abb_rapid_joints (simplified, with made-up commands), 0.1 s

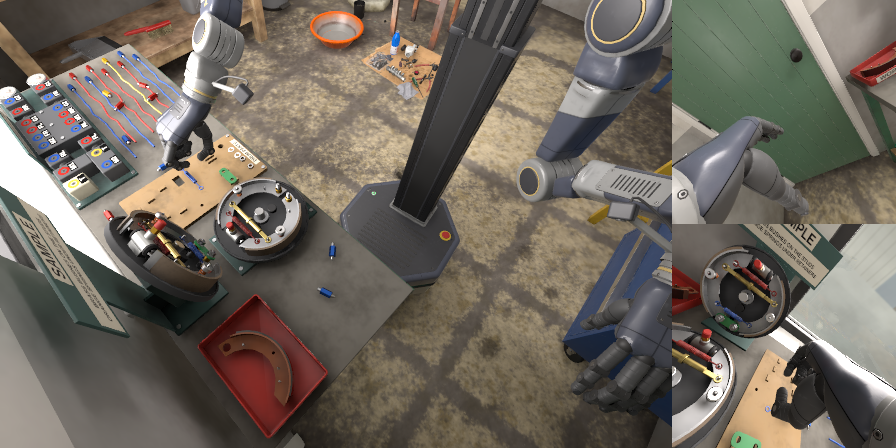R joints 71 93 -116 103 36 -35 76, 525 -340 120, 16 1 -99, 98 -15 16, 9, tips 17 30 106, 18 64 108, 6 44 74, -10 40 66, -21 39 60. L joints 58 17 -12 113 39 -86 -32, 443 404 164, 29 0 -96, -96 0 -29, 96, tips 15 12 123, 21 -106 124, 4 -106 125, -13 -107 122, -28 -104 102. Torso joints 605. Base. Camera 700 138 640, -40 -27 -88, -59 81 2
T_ROB_R: MoveAbsJ [71.4,92.7,-116.3,103.0,36.3,-35.4,75.7], v10, fine, tool0;
T_ROB_R: g_MoveTo 8.6;
T_ROB_R: Set_thumb [17.2,30.2,106.4];
T_ROB_R: Set_index [17.6,63.7,107.8];
T_ROB_R: Set_middle [6.3,44.0,74.2];
T_ROB_R: Set_ring [-9.6,39.9,65.7];
T_ROB_R: Set_little [-21.1,38.7,59.8];
T_ROB_L: MoveAbsJ [57.8,16.8,-11.7,113.4,38.6,-85.5,-32.1], v10, fine, tool0;
T_ROB_L: g_MoveTo 96.0;
T_ROB_L: Set_thumb [15.1,12.0,123.1];
T_ROB_L: Set_index [21.1,-105.7,124.2];
T_ROB_L: Set_middle [4.0,-106.2,125.3];
T_ROB_L: Set_ring [-12.5,-106.9,121.6];
T_ROB_L: Set_little [-28.1,-104.4,102.2];
Set_torso [604.6];
Set_base [0.0,0.0,0.0];

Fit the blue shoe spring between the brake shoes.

T_ROB_R: MoveAbsJ [70.2,97.2,-119.3,99.2,46.2,-30.7,70.1], v200, fine, tool0;
T_ROB_R: Set_thumb [17.2,29.3,106.4];
T_ROB_R: Set_index [18.1,61.6,107.2];
T_ROB_R: Set_middle [6.3,43.0,74.2];
T_ROB_R: Set_ring [-9.7,39.8,65.7];
T_ROB_R: Set_little [-21.1,39.7,59.8];
T_ROB_L: MoveAbsJ [57.8,16.7,-11.7,113.3,38.5,-85.5,-32.2], v10, fine, tool0;
